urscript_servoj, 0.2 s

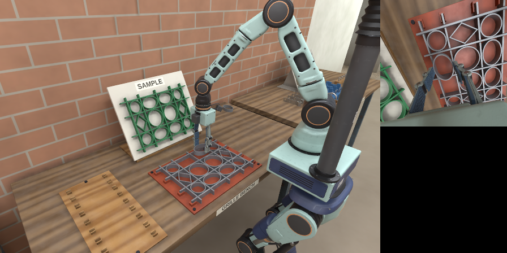R joints -21 27 10 118 -8 36 -53, 398 211 71, 0 0 -100, -100 0 0, 57. Torso joints 382. Base. Camera -234 846 650, 66 -59 -48, -67 -75 0
servoj([-0.3651, 0.4645, 0.1830, 2.0542, -0.1367, 0.6312, -0.9312])
rq_move(149)
set_torso([0.382])
set_base([0.000, 0.000, 0.0000])

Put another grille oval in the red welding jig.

servoj([-0.3606, 0.4663, 0.1845, 2.0546, -0.1346, 0.6262, -0.9351])
rq_move(165)
